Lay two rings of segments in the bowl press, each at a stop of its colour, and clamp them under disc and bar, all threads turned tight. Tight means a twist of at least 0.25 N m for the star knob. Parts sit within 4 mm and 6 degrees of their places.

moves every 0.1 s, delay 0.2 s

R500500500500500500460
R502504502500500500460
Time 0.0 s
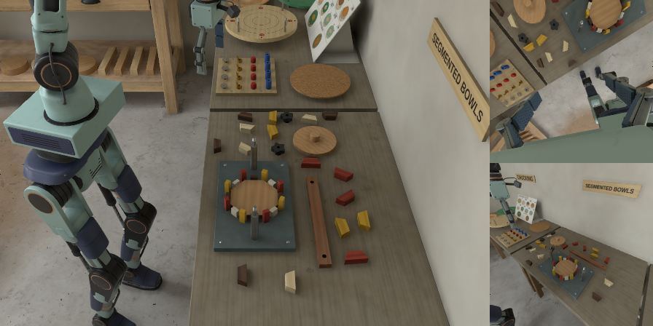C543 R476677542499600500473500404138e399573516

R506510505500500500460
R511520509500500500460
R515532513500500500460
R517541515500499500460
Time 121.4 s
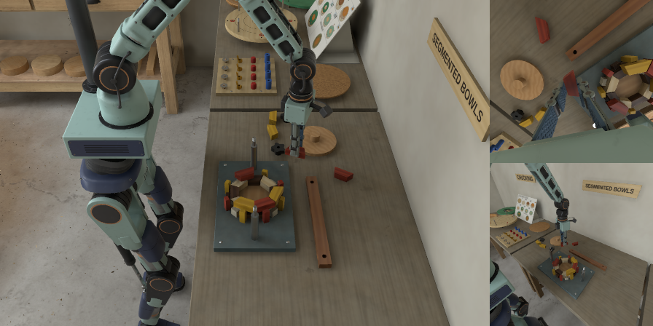C543 R536730508501600500462501407025e479594513

R465491472500519501500
R464493472500519501500
R464494472500519500500
R464495472500519501500
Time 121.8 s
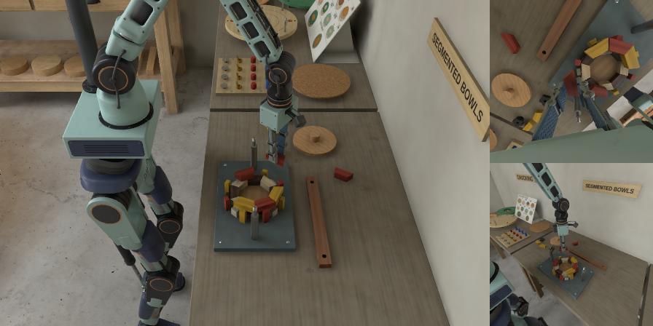C543 R521725496500600500437501422025e470586510

R465496472500518501500
R465499472499518501500
R465501473499518501500
R468504476500515501500
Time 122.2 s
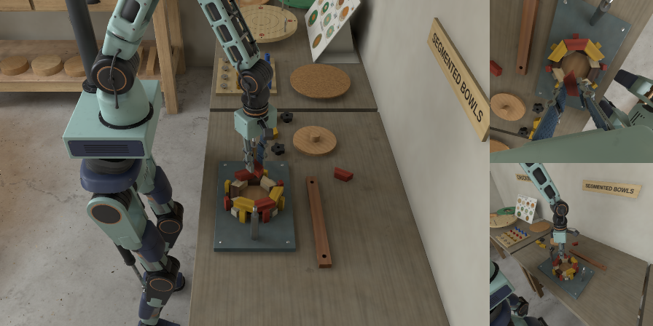C543 R506723484500600501418501443025e461581505

R473508479500510500500
R483514486500505500500
R492516494
R499512498499500501500
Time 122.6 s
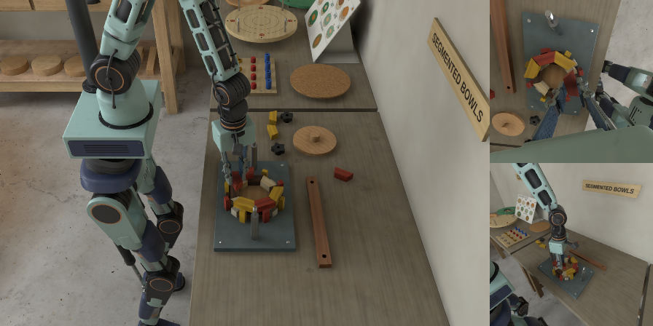C543 R493726474501600501408501460025e457579501

R500506500
R500503500
hold
hold
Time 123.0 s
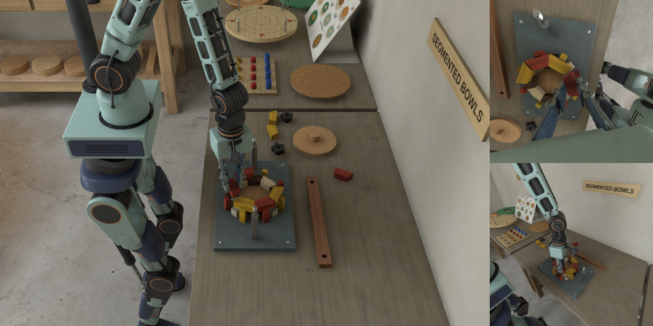C543 R492730473500600500408500461025e461582499

hold
hold
R501504501
R501509501500501500500
R501511500
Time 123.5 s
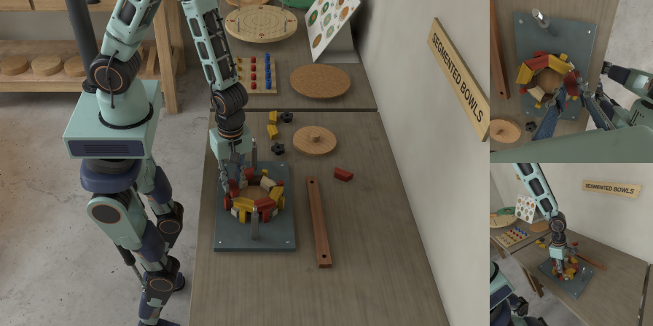C543 R492730473500600500408500461025e461582498

R501511500
R501510500
R500510500
R500507499
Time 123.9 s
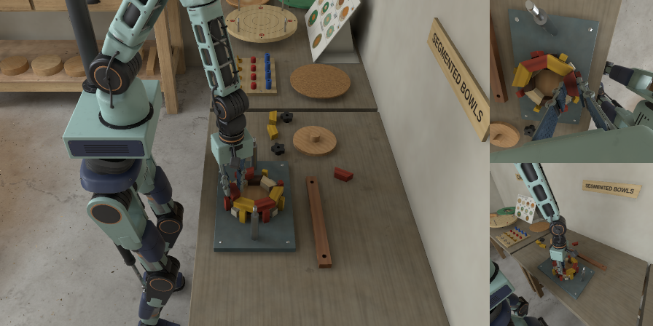C543 R492735473500600500408500461025e465584497

R500504499
hold
hold
hold
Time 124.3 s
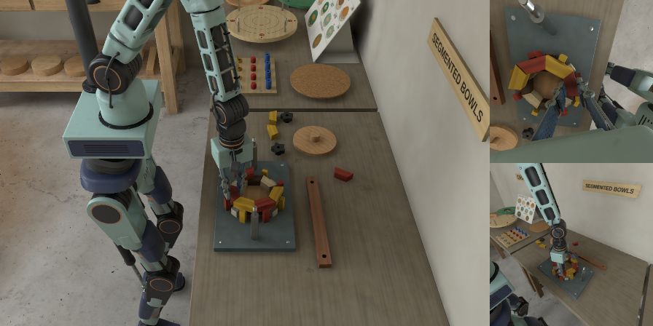C543 R492738473500600500408500461025e468586495

R500500500500500500516
hold
hold
hold
hold
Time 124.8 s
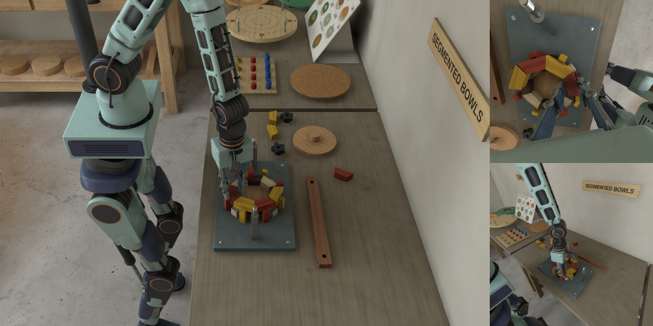C543 R492738473500600500408500461036e468586495

hold
R500493501
R501486501
R509484503
R520487507
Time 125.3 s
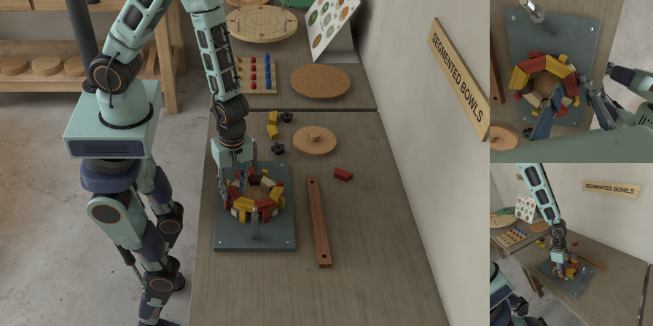C543 R493737473500600500408500461041e467585495

R532491515500501500500
R540493523500502500500
R541496530500503500500
R539498535500503500500
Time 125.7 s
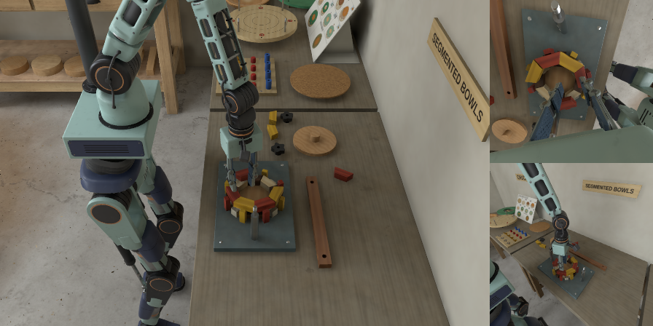C543 R501731476500600500408500462041e466584501

R536500540501503500500
R532501542501503499500
R528503545500503499500
R523503546500503500500
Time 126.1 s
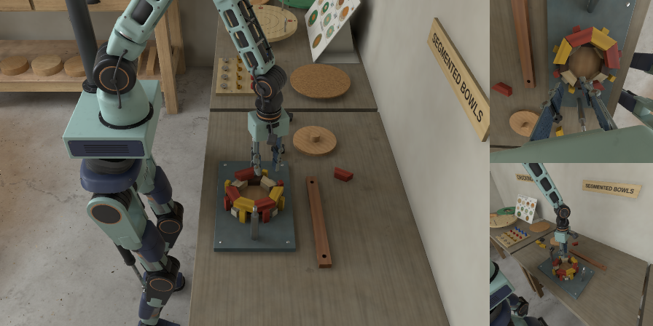C543 R517730491499600500406499466041e472588512

R520504550501503500500
R516504549501503499500e503509529
R512505552501503499500
R507505553
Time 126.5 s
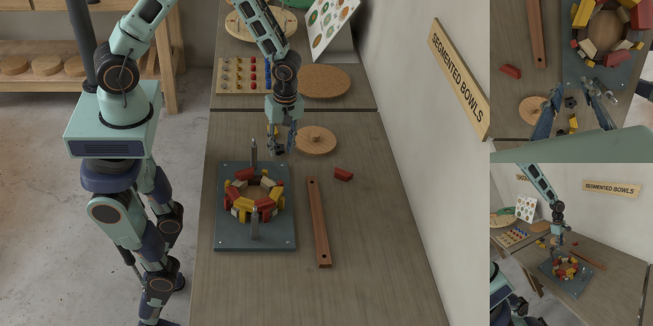C543 R528731511499600500404499471041e475592524

R503506553500502500500
R498507552500503500500
R492508551500503500500
R488509548501503499500
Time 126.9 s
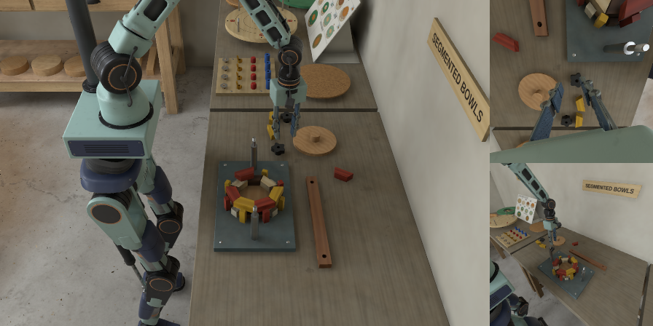C543 R531734534500600500403500474041e474596537

R486511539
R486512529501501500500
R490514517
R496515507
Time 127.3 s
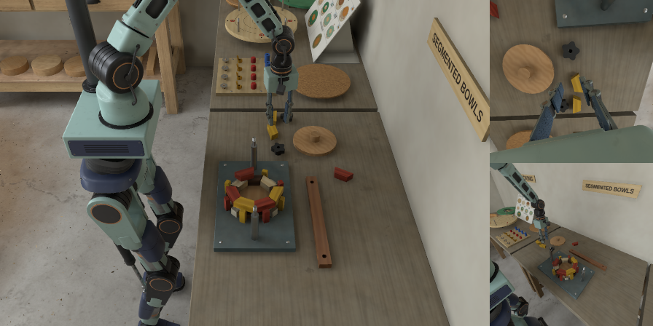C543 R526738554500600500402500478041e471599548

R500511501
R500506499
R500502500
R500501500
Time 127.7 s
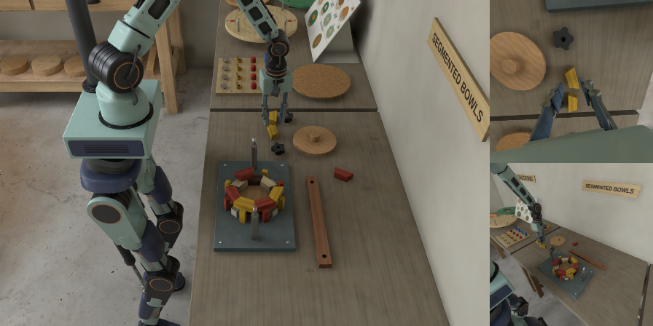C543 R524743558500600500402500479041e472602551

hold
hold
hold
R500506500
R500512500
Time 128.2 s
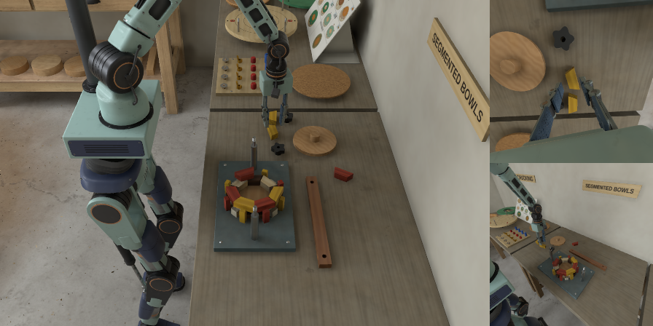C543 R524744558500600500402500478041e472603551

R500517500
R500517500
R500512499
R500506500
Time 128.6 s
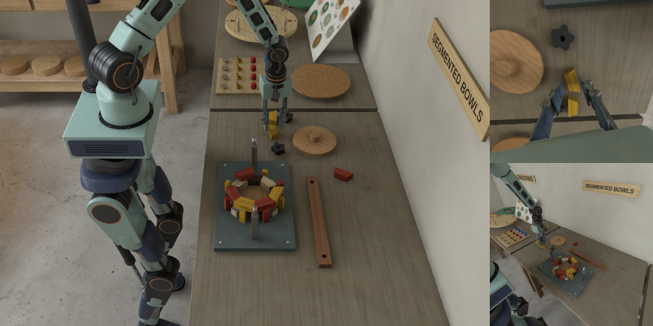C543 R524749558500600500402500478041e475606552

hold
hold
R500500500500500500473
hold
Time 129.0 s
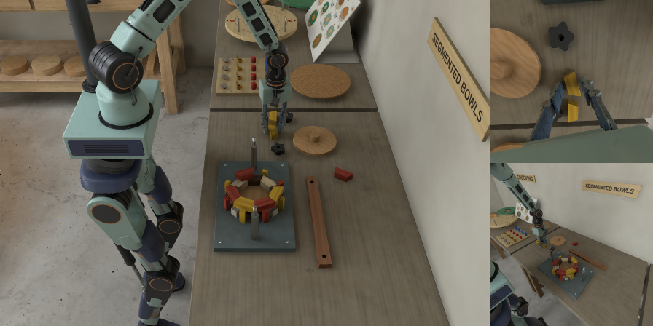C543 R524752558500600500402500479041e476608552

hold
hold
hold
hold
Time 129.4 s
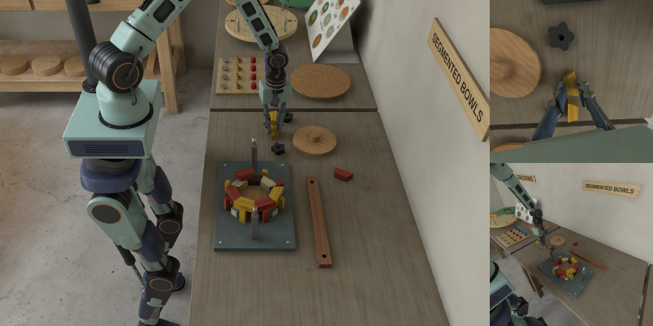C543 R524752558500600500402500479025e476608552

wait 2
R500492500
R501482498
R504472492500502500500
R509466483500504500500
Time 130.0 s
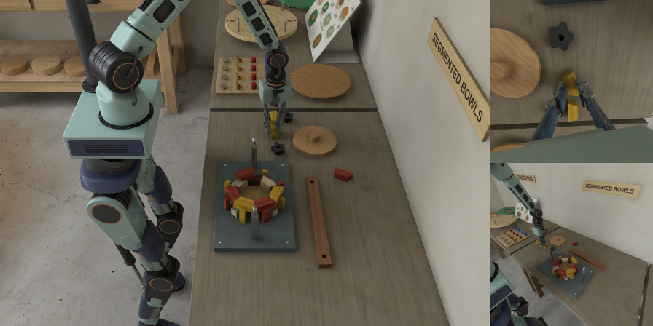C543 R524751558500600500402500479025e476607552

R512467471500506501500
R514471460499509501500
R511477453499510500500
R506481450500510500500
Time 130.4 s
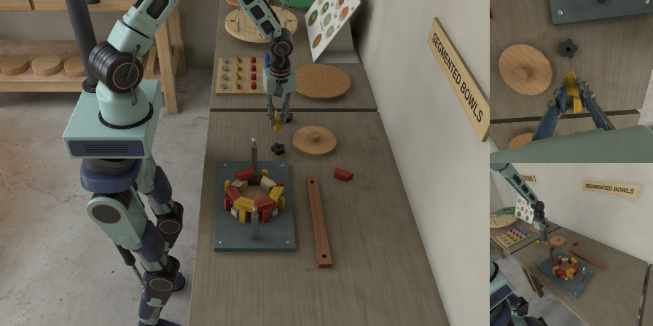C543 R527738551500600500401500484025e472599547

R500484447500511500500
R495487447500511500500
R489489449499510500500
R483490450499510500500
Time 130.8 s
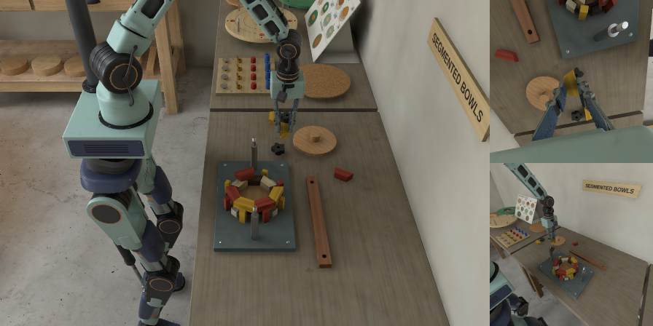C543 R530729530500600500400500499025e471593537

R477492452499510501500
R472494454500510501500
R468496458500510500500
R463497461499510500500
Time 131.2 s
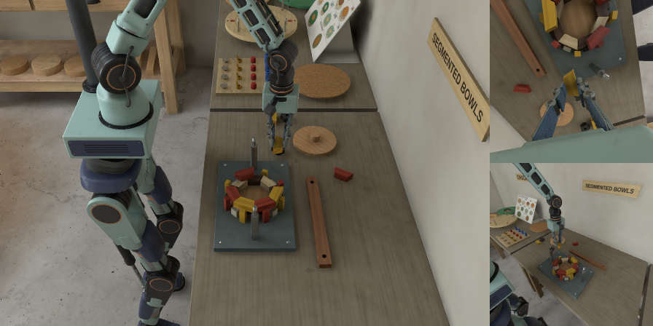C543 R522724506500600500401500517025e467587524

R458499467499510501500
R456502473499510501500
R459506481500507501500
R464510487500505501500
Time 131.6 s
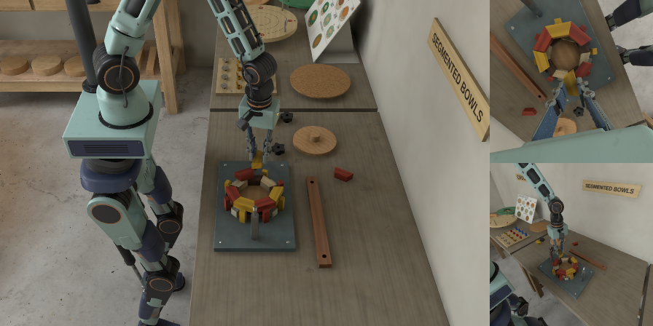C543 R508723491500600500405500530025e462582518

R477513494
R490514498
R498511500
R500506500
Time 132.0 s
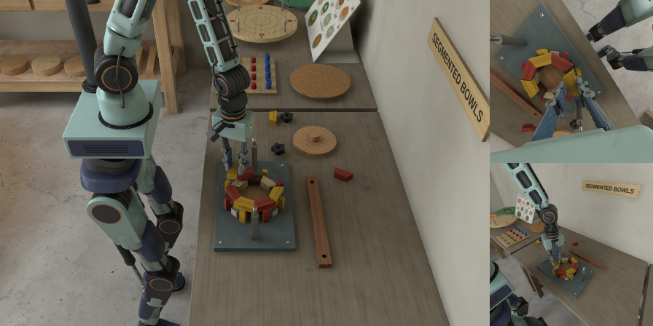C543 R493727485500600500407500538025e459580512

R500502500
R500501500
hold
hold
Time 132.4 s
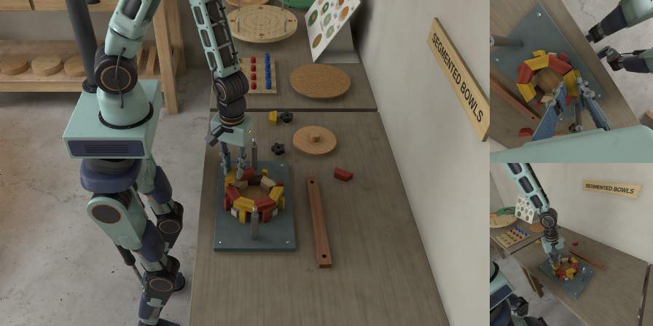C543 R492730485500600500407500538025e462582512

hold
R499504500
R499509500
R501511499
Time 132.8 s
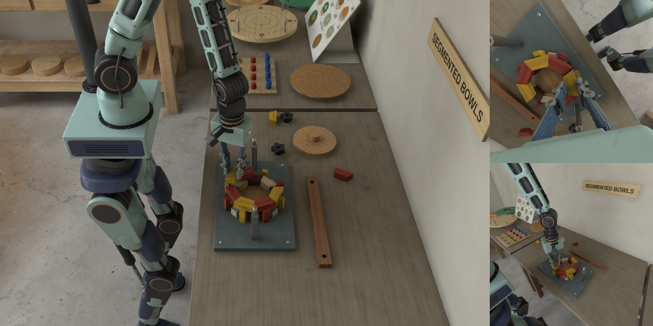C543 R492730485500600500407500537025e462582512

R502511499
R501511500
R500509500
R500506500
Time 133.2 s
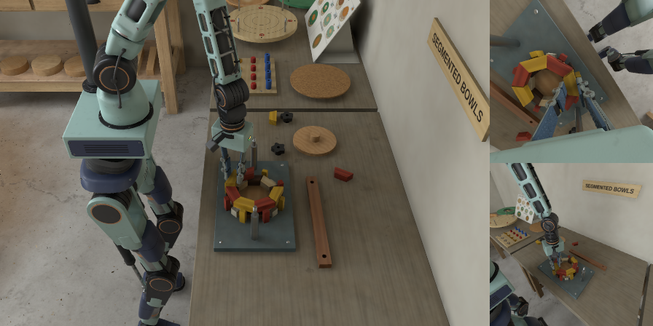C543 R492735485499600500407499537025e467584510

R500504500
hold
hold
hold
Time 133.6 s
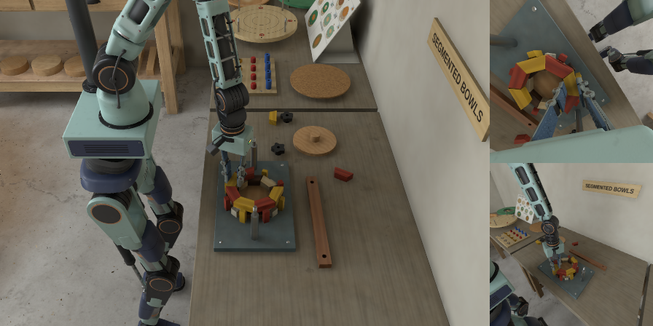C543 R492738485500600500407500537025e469586508

R500500500500500500516
hold
hold
hold
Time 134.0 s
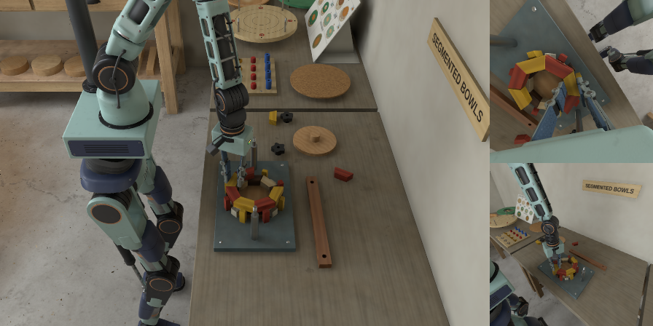C543 R492738485500600500407500537032e469586508

hold
hold
R499491500500500500493
R500481501
R502469507
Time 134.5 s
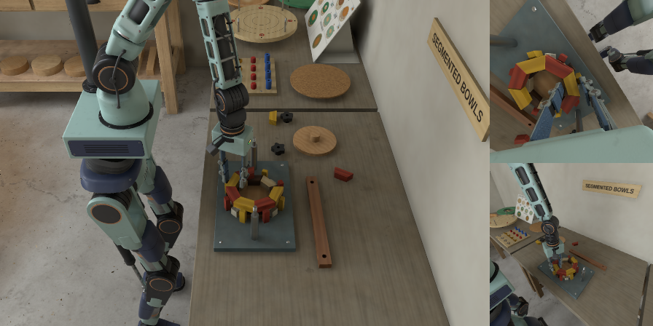C543 R492737484499600500407499537041e469586508

R505462514500498500500
R509464527500496500500
R514469539500496500500
R517477547499496501500
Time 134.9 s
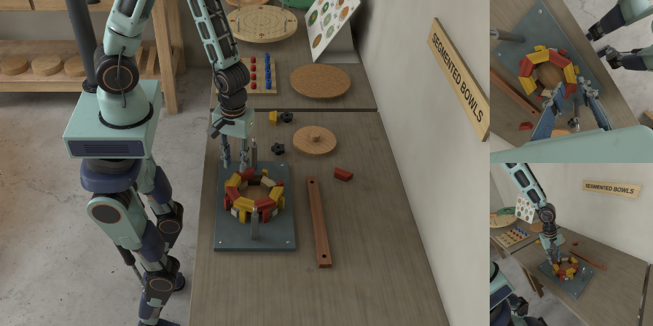C543 R494724489500600500407500536034e458580514

R518484551500495501500
R519490553500495500500
R519493552501495500500
R519496553501495500500
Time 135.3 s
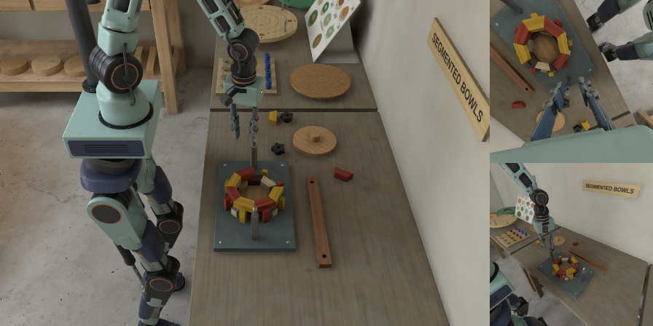C543 R501715509500600500404500529034e447576521

R519498554501495500500
R519501553501495500500
R518503552501495500500
R519506553501494499500e510515529
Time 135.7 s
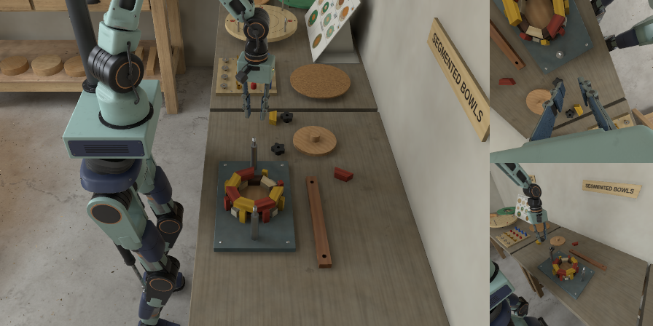C543 R508713532499600499403500522034e448578530

R519508553501495499500
R518512552501495500500
R518517549501495500500
R517525546501495499500
